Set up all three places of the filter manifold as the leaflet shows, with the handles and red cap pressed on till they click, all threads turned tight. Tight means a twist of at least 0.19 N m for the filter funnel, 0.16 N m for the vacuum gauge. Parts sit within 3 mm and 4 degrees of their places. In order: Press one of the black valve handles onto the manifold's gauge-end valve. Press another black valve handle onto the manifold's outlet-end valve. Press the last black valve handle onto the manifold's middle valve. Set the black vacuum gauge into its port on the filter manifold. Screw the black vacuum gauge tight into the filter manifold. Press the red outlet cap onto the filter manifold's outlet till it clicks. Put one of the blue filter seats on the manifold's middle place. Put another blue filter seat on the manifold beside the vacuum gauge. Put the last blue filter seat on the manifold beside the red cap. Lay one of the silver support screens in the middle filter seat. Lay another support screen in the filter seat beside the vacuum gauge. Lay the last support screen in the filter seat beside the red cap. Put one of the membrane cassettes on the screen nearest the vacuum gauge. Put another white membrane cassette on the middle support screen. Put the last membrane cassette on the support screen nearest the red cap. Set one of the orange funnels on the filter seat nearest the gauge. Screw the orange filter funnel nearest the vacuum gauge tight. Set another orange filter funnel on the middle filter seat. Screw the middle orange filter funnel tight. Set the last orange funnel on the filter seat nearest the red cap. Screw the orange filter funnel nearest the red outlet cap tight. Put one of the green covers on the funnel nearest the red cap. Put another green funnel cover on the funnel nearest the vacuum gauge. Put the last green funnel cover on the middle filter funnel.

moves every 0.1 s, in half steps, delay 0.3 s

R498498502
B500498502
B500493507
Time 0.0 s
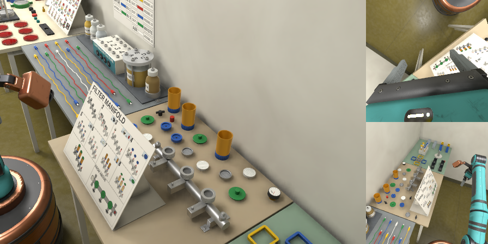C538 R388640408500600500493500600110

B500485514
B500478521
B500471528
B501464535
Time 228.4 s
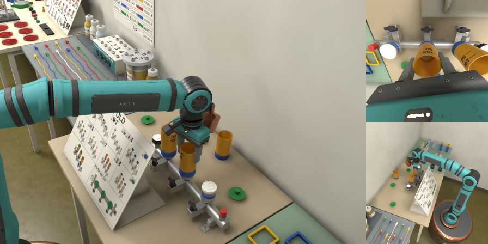C538 R513688448500600500434500575057

R498498500500638500500
R498498500500638500500
R498498499500638500500
R499498498500638500500
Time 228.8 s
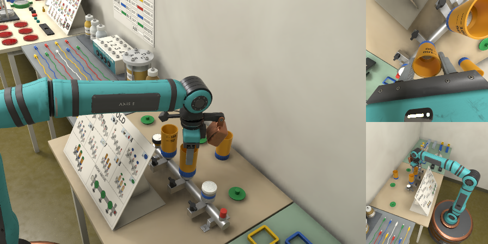C538 R513688448500600500518500598057

R499498498500638500500
R498498499500638500500
R498498499500638500500
R498498499500638500500
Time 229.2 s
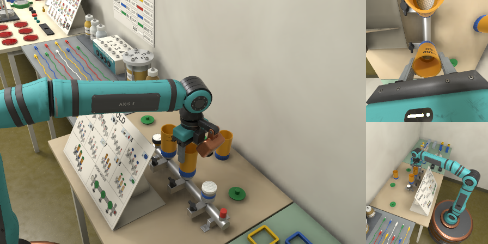C538 R513688448500600500578500563057

R498498500500638500500
R498498498500636500500
R497498499500636500500
R497498499500604500500
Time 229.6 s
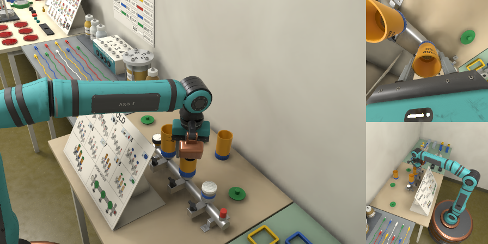C538 R514688448500600500597500477057

R497498500500562500511
hold
R498496499500506500500
R498496496500468500500
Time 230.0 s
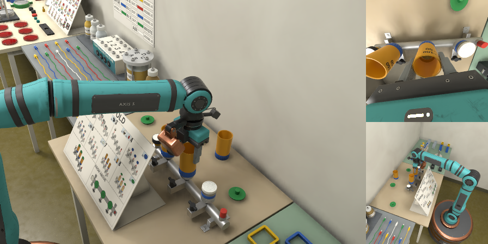C538 R514688448500600500562500422057

R498496496500424500500
R497498498500386500500
R499498499500370500500
R497498500500364500500
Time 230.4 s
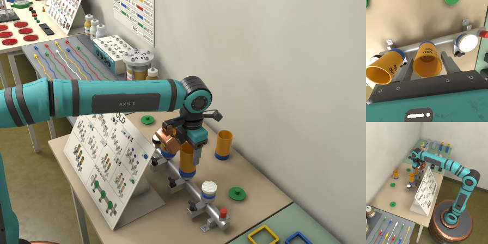C538 R514688448500600500561500421068

R497496499500364500500
R498496499500362500500
R498496498500362500500
R498498498500362500500
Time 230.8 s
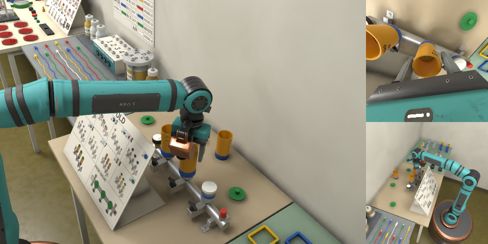C538 R514688448500600500599500484068

R498498499500364500500
R498498499501364498500
R499498499501364499500
R496496498502364499500
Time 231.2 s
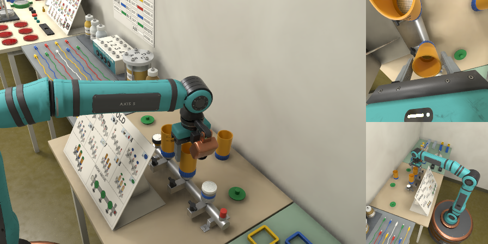C538 R514688448500600500580501560068

R497496497500362500500
R498496498500362500500
R498498498500362500500
R498498500500364500500
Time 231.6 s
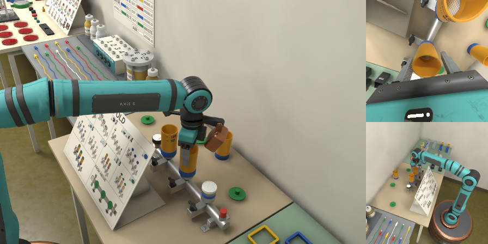C538 R514688448500600500522500598068

R496498498500364500500
R498496499502364501500
R497496497501362501500
R499498498501362502500
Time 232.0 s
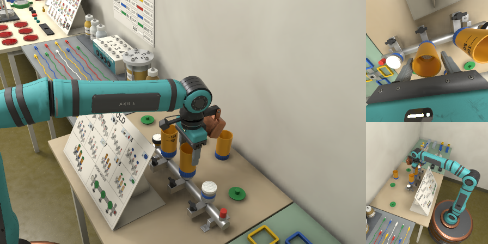C538 R514688448500600500444500583068

R497498499500362500500
R498498498500364500500
R498496498500364500500
R499496498500364500500
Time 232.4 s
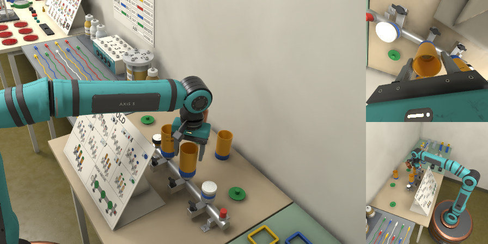C538 R513688448500600500400500507068

R498498499500362500500
R498498499500362500500
R497498500500362500500
R497496499500374500500
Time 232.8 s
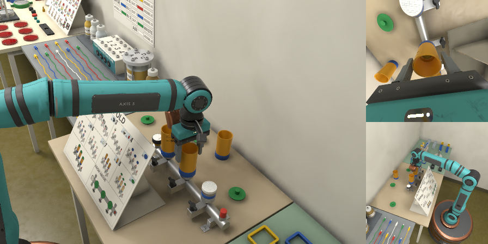C538 R514688448500600500419500441068

R497496499500412500500
hold
R498498498
hold
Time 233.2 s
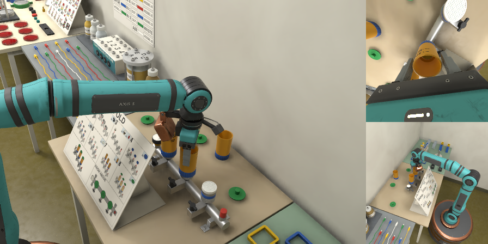C538 R514688448500600500486500401068

hold
R498498498500500500485
hold
hold
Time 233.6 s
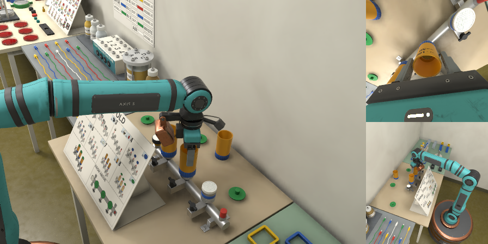C538 R514688448500600500506500400068

hold
hold
R498498500500528500500
R498498500500572500500
R498498500500610500500
